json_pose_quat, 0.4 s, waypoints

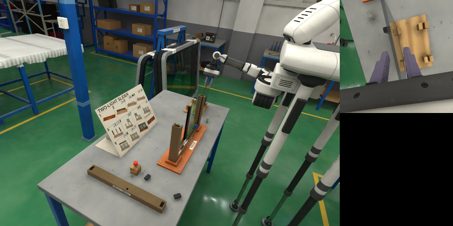R 628 -279 235, 2 34 -94, 100 2 3, 27. Base. Camera 302 1083 804, 35 -77 -53, -88 -46 9
{"arm": {"position": [0.628, -0.279, 0.235], "rotation": [0.112, -0.687, -0.706, -0.130], "gripper": 0.027}, "base": [0.000, 0.000, 0.000]}

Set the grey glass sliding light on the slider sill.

{"arm": {"position": [0.627, -0.279, 0.216], "gripper": 0.000}}
